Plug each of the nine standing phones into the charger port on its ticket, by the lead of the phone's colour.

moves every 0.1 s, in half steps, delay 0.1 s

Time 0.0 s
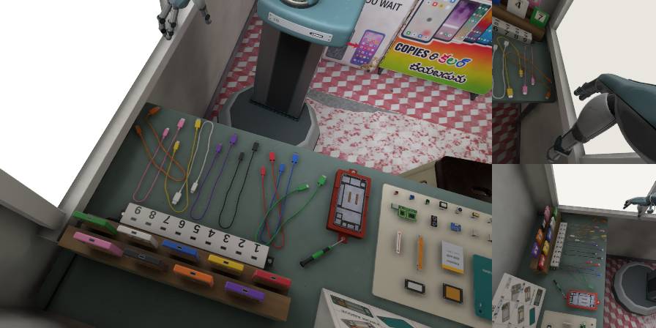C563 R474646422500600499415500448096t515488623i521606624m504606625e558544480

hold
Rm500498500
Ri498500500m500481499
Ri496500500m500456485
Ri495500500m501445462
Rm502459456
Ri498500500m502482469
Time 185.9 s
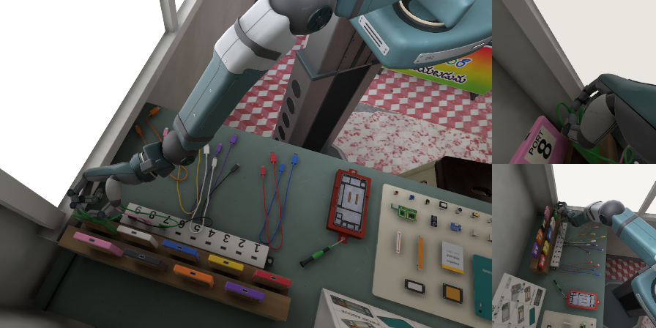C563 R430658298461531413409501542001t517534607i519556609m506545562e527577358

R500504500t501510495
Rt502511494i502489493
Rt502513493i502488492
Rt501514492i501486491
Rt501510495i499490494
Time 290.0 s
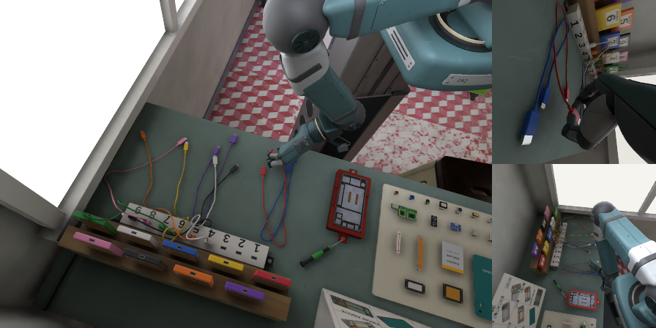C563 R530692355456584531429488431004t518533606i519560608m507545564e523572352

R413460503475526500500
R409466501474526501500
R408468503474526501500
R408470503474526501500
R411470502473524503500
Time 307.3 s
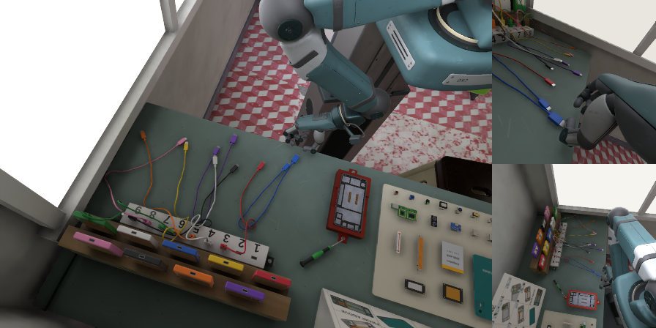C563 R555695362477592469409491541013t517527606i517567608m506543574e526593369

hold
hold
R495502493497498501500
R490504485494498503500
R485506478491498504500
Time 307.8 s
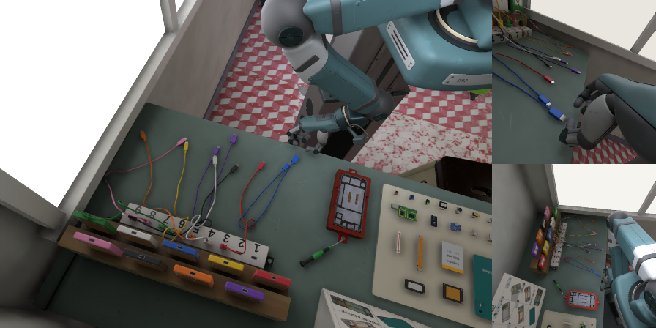C563 R554696360476591467409491541013t517527606i517567608m506543574e526594367

R483508474488498505500
R484512472488498505500
R485514473488498505500
R489514482
R495516493497500501500
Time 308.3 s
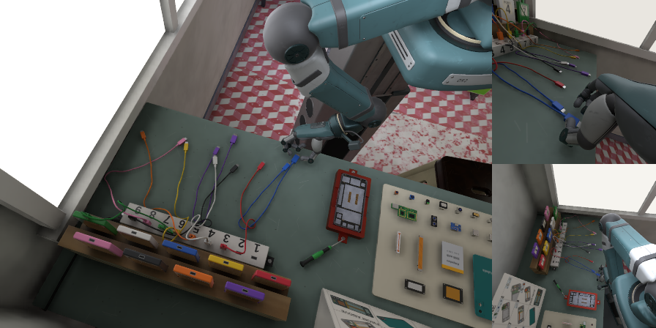C563 R550699353473587458409491540013t517527606i517567608m506543574e528595359

R499516497
R500514500
R500510500500500500500
R500508500
hold
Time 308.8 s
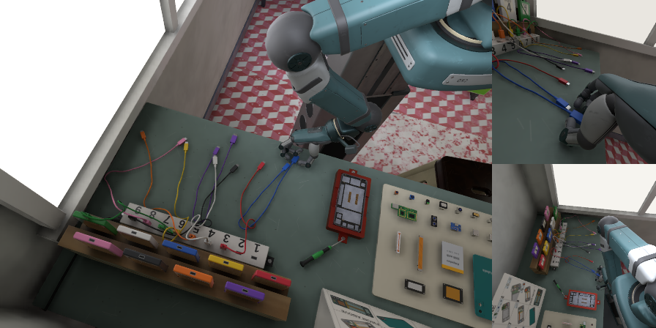C563 R549702353473586457409492540013t517527606i517567608m506543574e529598359

R500504500t500499501
Rt500503502i501495500
hold
Rt500503501i501495500
Rt499502501i500495500
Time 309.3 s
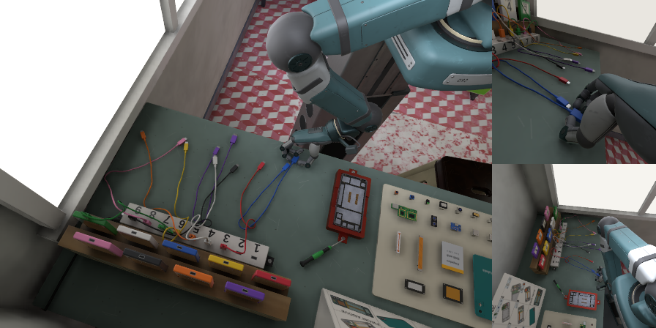C563 R550702353474586457409492540007t519531606i518562608m506543574e529598359

Rt499502501i500495500
Rt499502501i500497500
Rt499499500i500499499
Rt499499499m500500497
Rt499502499i501496498
Rt499502500i501497499m500500497
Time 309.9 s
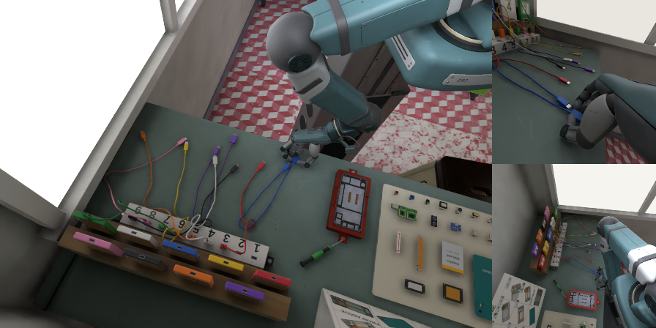C563 R550702353474586457409492540005t519531605i518559608m506543572e529598359

Rm500500497
Ri500497499
hold
R497502501
R497502510500504500500
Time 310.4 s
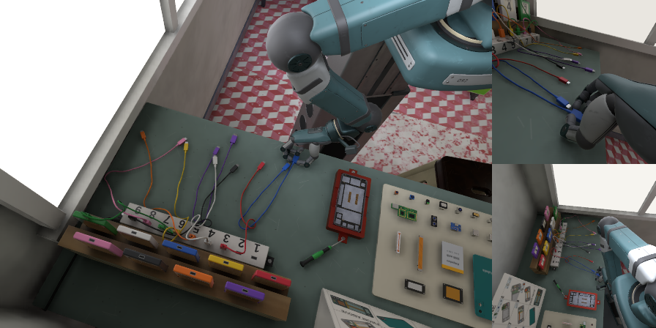C563 R550702353474586457409492540004t519532606i518559608m506543569e529598359

R496502519500510500500
R493502524499512502500
R494502522502510501500
R497502514511498497500
R497504505521484491500
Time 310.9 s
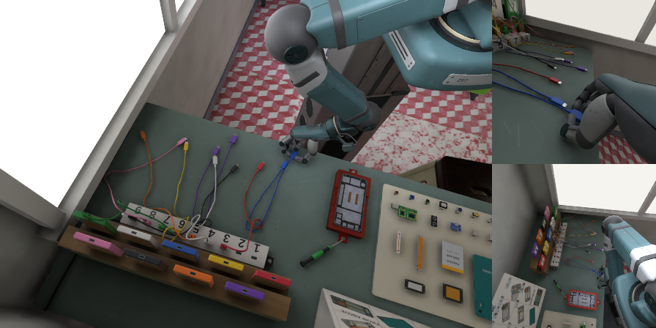C563 R549702358471587460412492546004t520532606i518559608m506543569e528597365

R497504501527476490500
R500504500526474492500
R500504500525474493500
R500502500526472494500
R500502500525472496500
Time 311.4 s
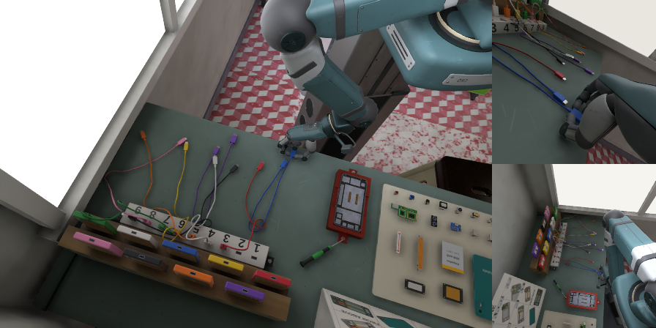C563 R549702359485596476403491524004t520533605i518559608m506543569e525590364

R498504499524472498500
R500504500524472498500
R500504500524470498500
R500504500525470500500
R500504500524470502500
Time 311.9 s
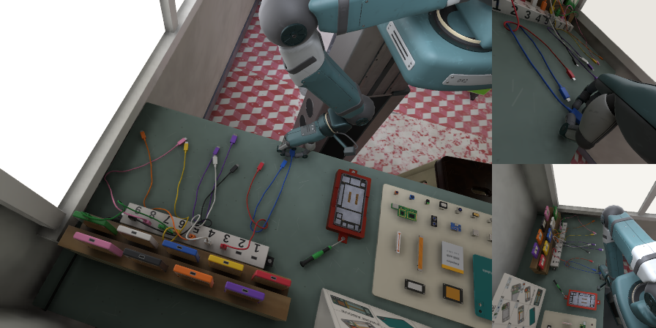C563 R549702359491599495401490496004t520533605i518560608m506543569e524586361

R501504498523470504500
R499504497523470504500
R499504497522470506500
R500504500523472508500
R500504500523472508500
